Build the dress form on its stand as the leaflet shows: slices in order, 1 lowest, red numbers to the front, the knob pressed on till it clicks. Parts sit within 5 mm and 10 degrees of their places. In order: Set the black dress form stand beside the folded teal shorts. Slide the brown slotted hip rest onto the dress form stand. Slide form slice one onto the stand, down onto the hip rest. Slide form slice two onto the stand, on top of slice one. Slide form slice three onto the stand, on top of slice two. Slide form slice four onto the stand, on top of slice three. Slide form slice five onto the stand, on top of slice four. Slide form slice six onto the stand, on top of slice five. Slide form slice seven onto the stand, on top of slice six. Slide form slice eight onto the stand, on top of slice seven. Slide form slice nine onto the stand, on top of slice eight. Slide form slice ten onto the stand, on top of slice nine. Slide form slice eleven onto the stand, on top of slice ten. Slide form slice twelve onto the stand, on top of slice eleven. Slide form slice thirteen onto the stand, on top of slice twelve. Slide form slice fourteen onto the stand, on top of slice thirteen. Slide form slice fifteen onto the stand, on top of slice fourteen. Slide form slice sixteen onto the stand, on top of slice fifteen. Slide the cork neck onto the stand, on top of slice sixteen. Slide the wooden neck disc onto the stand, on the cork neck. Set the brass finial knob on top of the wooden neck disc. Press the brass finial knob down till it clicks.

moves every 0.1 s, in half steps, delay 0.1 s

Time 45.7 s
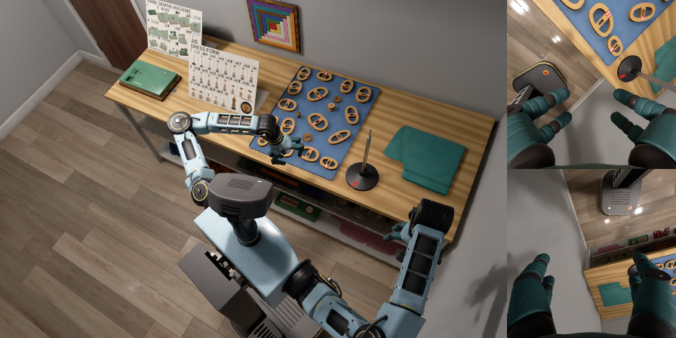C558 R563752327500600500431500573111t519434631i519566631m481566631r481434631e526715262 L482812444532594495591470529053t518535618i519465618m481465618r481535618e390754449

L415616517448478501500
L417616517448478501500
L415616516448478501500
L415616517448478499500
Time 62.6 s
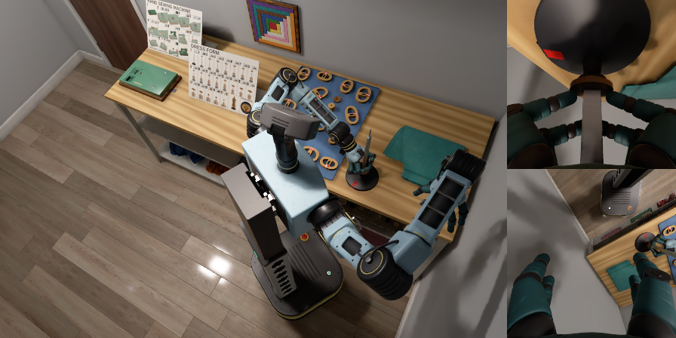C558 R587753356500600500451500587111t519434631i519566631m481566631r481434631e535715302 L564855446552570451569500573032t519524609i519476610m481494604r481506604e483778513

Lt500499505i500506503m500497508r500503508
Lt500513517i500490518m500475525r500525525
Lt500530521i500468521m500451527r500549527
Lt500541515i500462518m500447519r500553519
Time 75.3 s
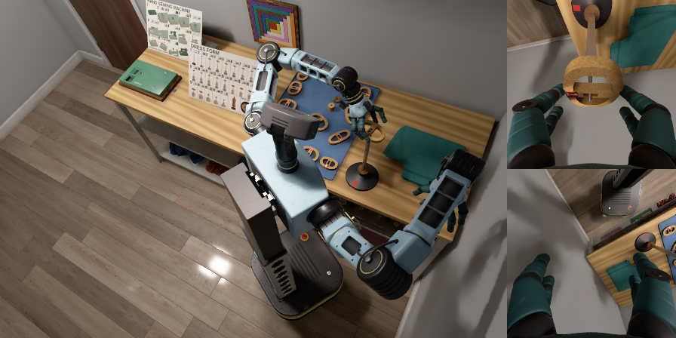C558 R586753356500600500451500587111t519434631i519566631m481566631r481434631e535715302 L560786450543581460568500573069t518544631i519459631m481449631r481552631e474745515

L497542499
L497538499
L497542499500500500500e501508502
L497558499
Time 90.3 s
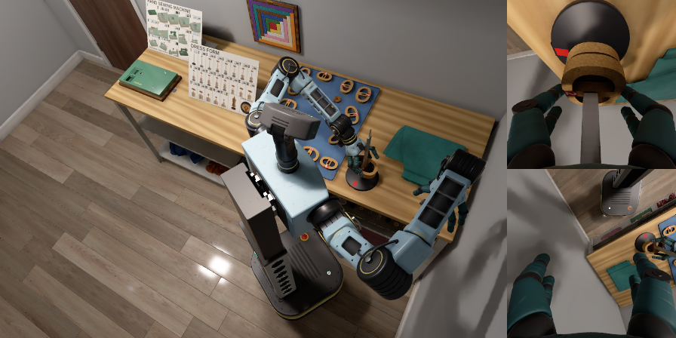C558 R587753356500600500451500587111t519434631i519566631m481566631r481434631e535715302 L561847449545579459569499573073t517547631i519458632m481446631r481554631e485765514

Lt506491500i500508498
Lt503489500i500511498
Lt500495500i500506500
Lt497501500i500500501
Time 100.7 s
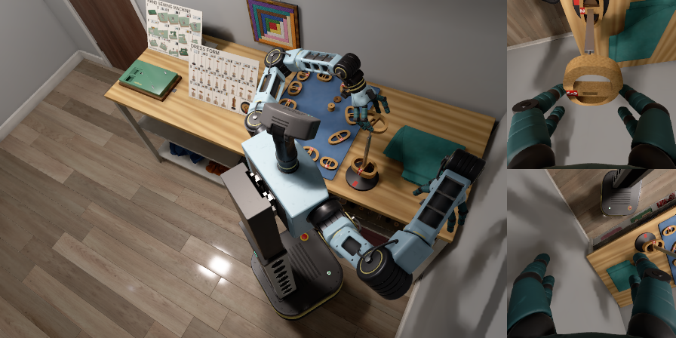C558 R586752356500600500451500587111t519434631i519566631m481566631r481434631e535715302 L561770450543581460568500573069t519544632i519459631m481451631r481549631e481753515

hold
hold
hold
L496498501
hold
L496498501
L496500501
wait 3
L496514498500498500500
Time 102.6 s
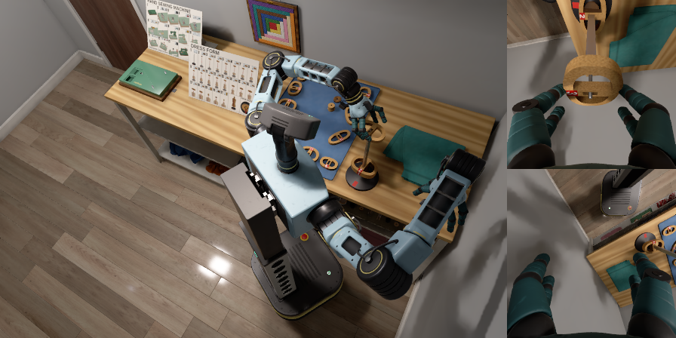C558 R586753356500600500451500587111t519434631i519566631m481566631r481434631e535715302 L560785449544580461566500575069t519544632i519459631m481451631r481549631e477759517

L496542501
L497538499
L497544499
L497562499e494516502
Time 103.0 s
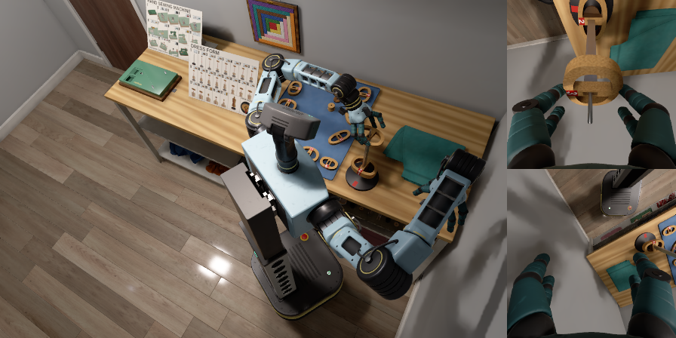C558 R586753356500600500451500587111t519434631i519566631m481566631r481434631e535715302 L560792450545580461566500575069t519544632i519459631m481451631r481549631e476762517

L497582499
L497598499
L497604499
L497608499
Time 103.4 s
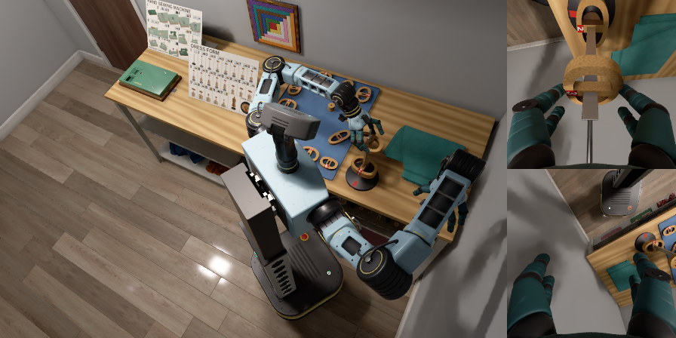C558 R586753356500600500451500587111t519434631i519566631m481566631r481434631e535715302 L560804449544580461566500575069t519544632i519459631m481451631r481549631e475766517

L497608499
L494610499
L494610499
L496606501e504536492
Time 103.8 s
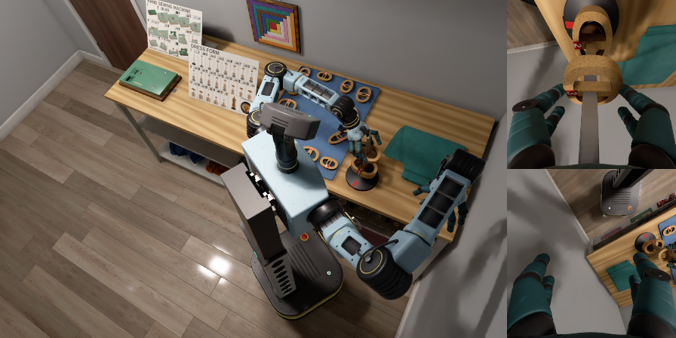C558 R586753356500600500451500587111t519434631i519566631m481566631r481434631e535715302 L561822449544580460566500575069t519544632i519459631m481451631r481549631e475773517

L497600499
L497584499
L497562499
L496538501
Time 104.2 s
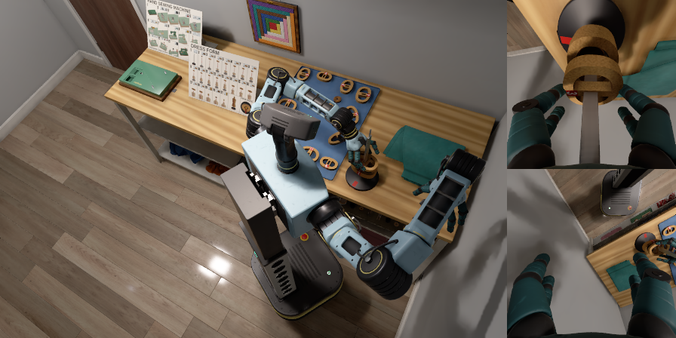C558 R586753356500600500451500587111t519434631i519566631m481566631r481434631e535715302 L560838449544580460566500575069t519544632i519459631m481451631r481549631e475779515

hold
L497506499
hold
hold
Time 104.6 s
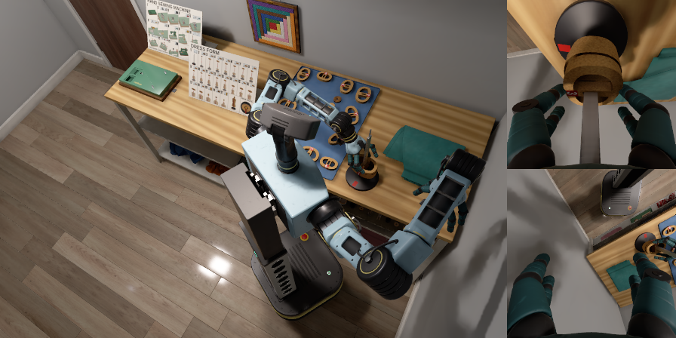C558 R587753356500600500451500587111t519434631i519566631m481566631r481434631e535715302 L560843449545580461566500575069t519544632i519459631m481451631r481549631e475781515

hold
L497498499t500499500i500502500
L497496499t500501500i500501500
L496496501t500502500i500498500m500498500r500502500
L493494504t500503500i500497500m500497500r500503500
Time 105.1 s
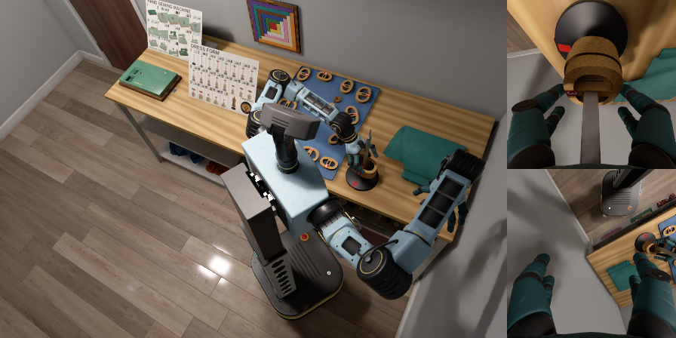C558 R587753356500600500451500587111t519434631i519566631m481566631r481434631e535715302 L560843449544580461566500575072t519546632i519458631m481451631r481549631e475781515

L478490517m500498500
L459482536
L436474559500498500500t500501500i500494500
L416468579500496500500t500502500r500499500
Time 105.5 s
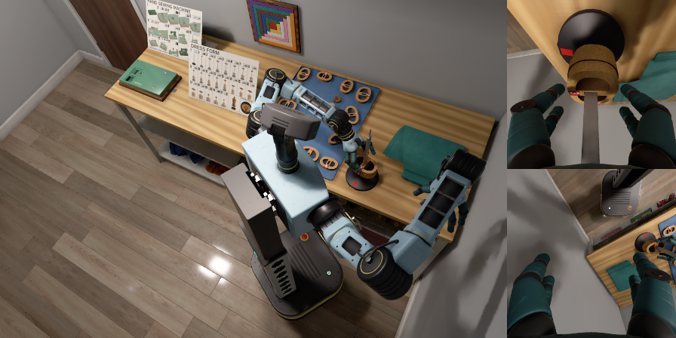C558 R587753356500600500451500587111t519434631i519566631m481566631r481434631e535715302 L557841453545580461566500575077t519548632i519455631m481449631r481551631e472780516

L410470600500486500500t500502499
L414476614500476500500
L431490629500460500500
L449500637500446500500
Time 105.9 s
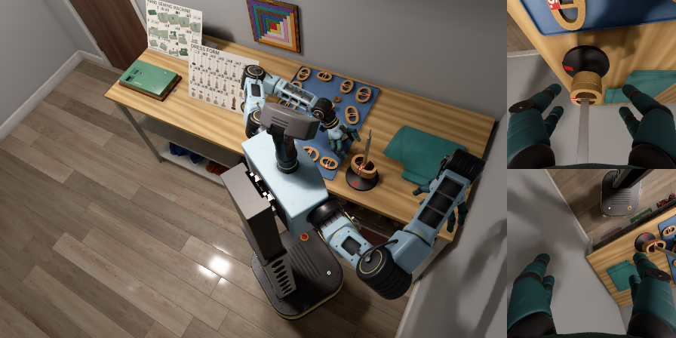C558 R586752356500600500451500587111t519434631i519566631m481566631r481434631e535715302 L543837469548580465559500580084t519550631i519450632m481449631r481550631e452774518

L462510642500436500500
L467514643501432502500
L471516646501430502500
L471516646501428502500
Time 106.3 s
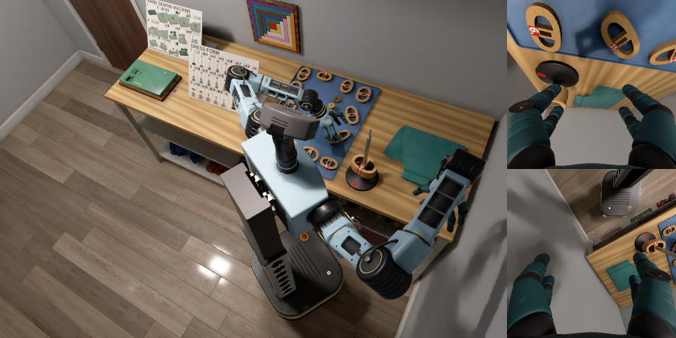C558 R586753356500600500451500587111t519434631i519566631m481566631r481434631e535715302 L537838492557580483529500596084t519550631i519450631m481449631r481550631e436769515

L474516646500426500500
L474516646502426499500
L476516645502428499500
L476516645503428501500
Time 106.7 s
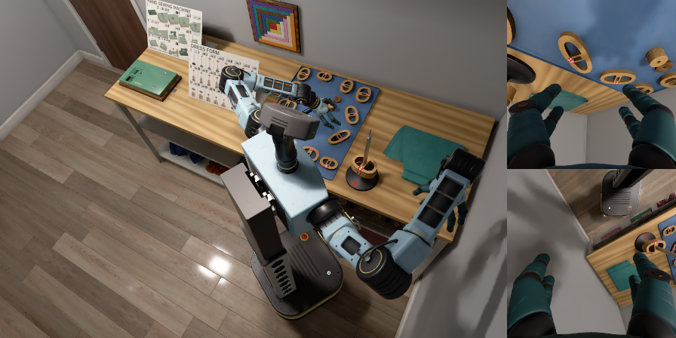C558 R586752356500600500451500587111t519434631i519566631m481566631r481434631e535715302 L533841516559580506489501599084t519550631i519450631m481449631r481550631e431767513

L476516645501426502500
L476516645500426500500
L476516645500426500500
L478516646502426499500
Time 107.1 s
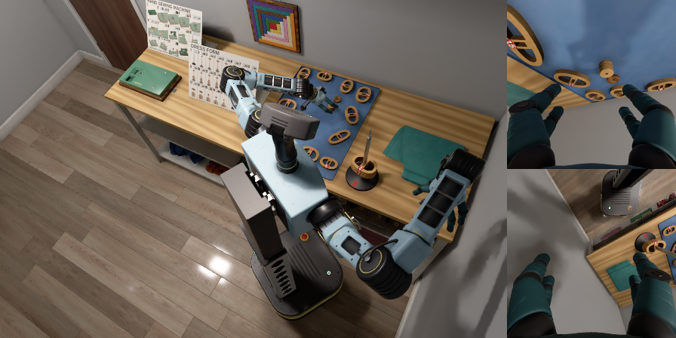C558 R586752356500600500451500587111t519434631i519566631m481566631r481434631e535715302 L529844540552581528451501587084t519550631i519450631m481449631r481550631e431767513

L478516646503426501500e551516519
L478516646503426501500
L480514645503426501500
L480516645503428501500
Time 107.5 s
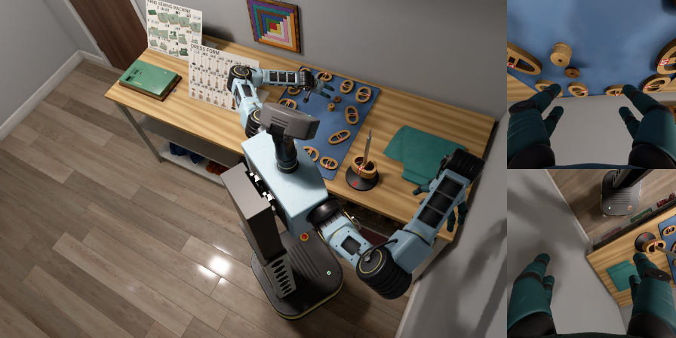C558 R586752356500600500451500587111t519434631i519566631m481566631r481434631e535715302 L525847564536581546421501561084t519550631i519450631m481449631r481550631e438770516

L481522635501432502500
L482530622501438502500
L484538592500450500500
L487538561502464499500
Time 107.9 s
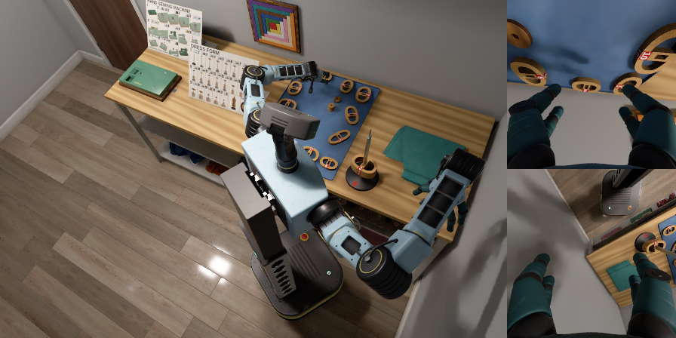C558 R586752356500600500451500587111t519434631i519566631m481566631r481434631e535715302 L521851586517581556404500529084t519550631i519450631m481449631r481550631e451774518

L493528533
hold
hold
hold
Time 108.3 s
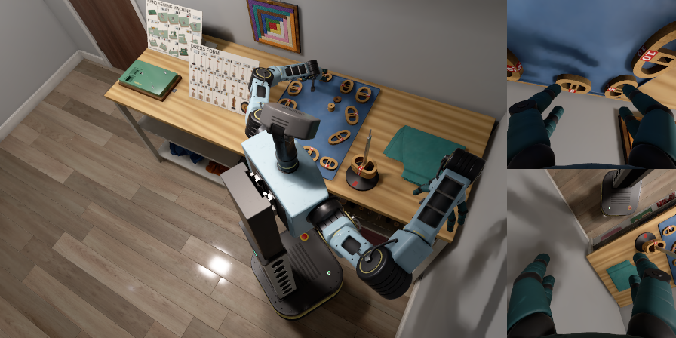C558 R586752356500600500451500587111t519434631i519566631m481566631r481434631e535715302 L520856592511581558402501517084t519550631i519450631m481449631r481550631e459778518

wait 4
L501496497
L502496496
hold
L501498497
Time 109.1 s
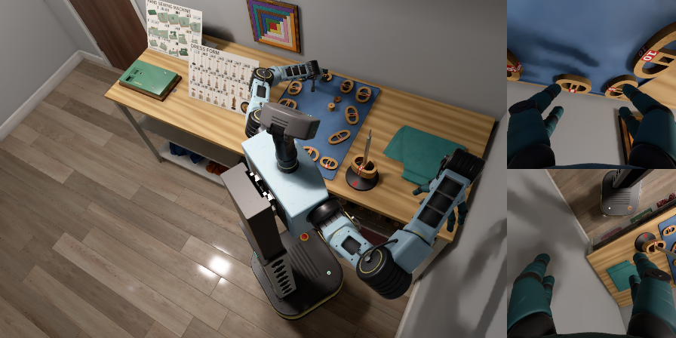C558 R586752356500600500451500587111t519434631i519566631m481566631r481434631e535715302 L520856592511581558402501517084t519550631i519450631m481449631r481550631e459778518

hold
hold
B501499495
B503496482
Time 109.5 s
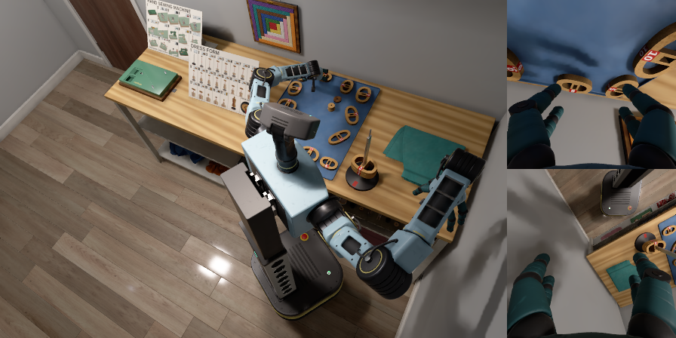C558 R586752356500600500451500587111t519434631i519566631m481566631r481434631e535715302 L521856592511581558402501517084t519550631i519450631m481449631r481550631e460778518

B506492464
B509489449
B510487441
B510486442
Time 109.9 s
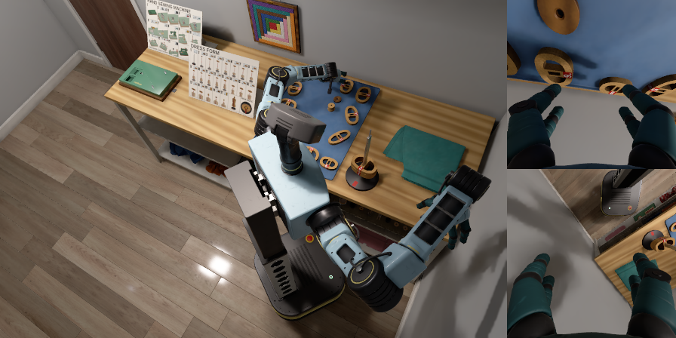C558 R586752341500600500462500593111t519434631i519566631m481566631r481434631e529715295 L548856583518581556404501529084t519550631i519450631m481449631r481550631e475778517

B508488450
B506492464
L493498502500500500500 B503497482
hold
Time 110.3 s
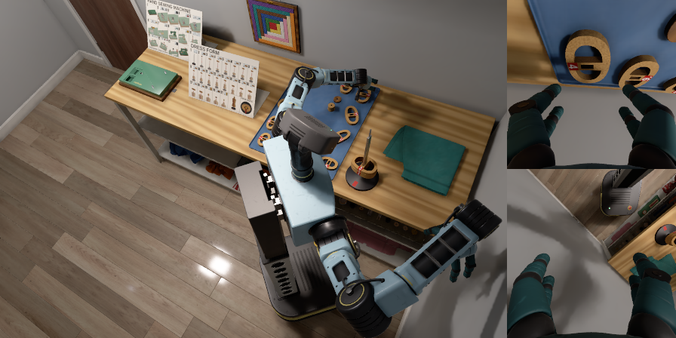C558 R583753323500600500475500597111t519434631i519566631m481566631r481434631e520715285 L579855568525581554409500541084t519550631i519450631m481449631r481550631e500778512

hold
hold
hold
hold
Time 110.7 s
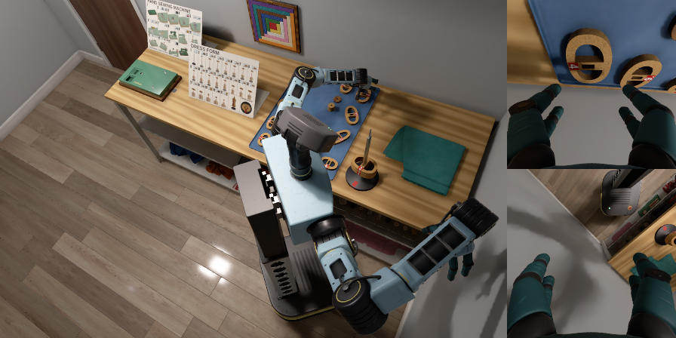C558 R583752324500600500475500597111t519434631i519566631m481566631r481434631e519715285 L578856569525581553409500541084t519550631i519450631m481449631r481550631e501778512

L498498496
hold
hold
hold
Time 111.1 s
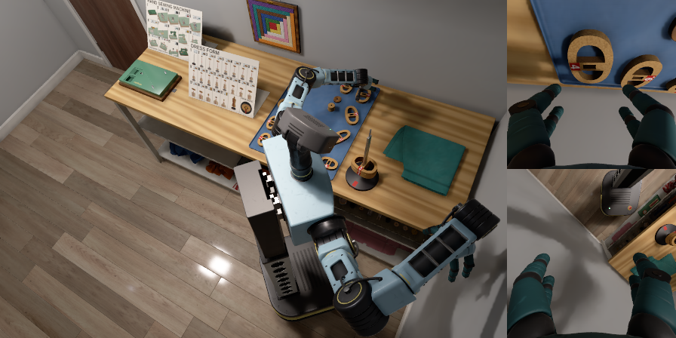C558 R583752324500600500475500597111t519434631i519566631m481566631r481434631e519715285 L578856568525581554409500542084t519550631i519450631m481449631r481550631e501778512

hold
hold
L498514493500498500500t500498500i500501500m500503500r500497500
L498530490500496500500t500493501i500509501m500511501r500489501
L498544490t500496500i500504500m500505500r500495500
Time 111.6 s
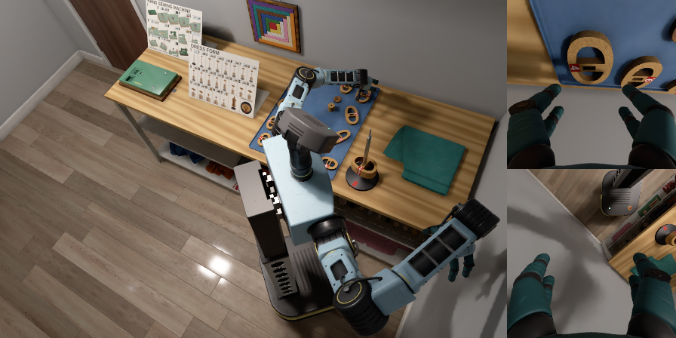C558 R583752324500600500475500597111t519434631i519566631m481566631r481434631e519715285 L578857568524581554409500541083t519549631i519450632m481450631r481549631e501779512

L498548493t500501500i500500499m500499500r500501500
L497546494t500503500
L498540496
L497526497
